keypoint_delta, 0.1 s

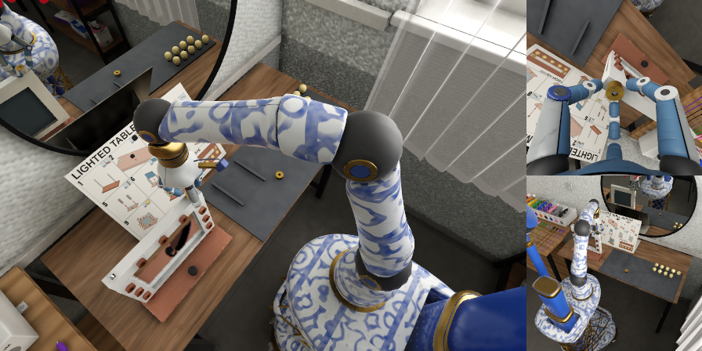R -173 621 321, 0 100 0, -49 0 -87, 39, tips 0 -28 146, 24 14 147, -24 14 147. Base. Camera 905, 0 86 51, 100 0 0

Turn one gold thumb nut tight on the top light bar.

R500500499471500503529500497t500500500i499500500m501500500 B500500500
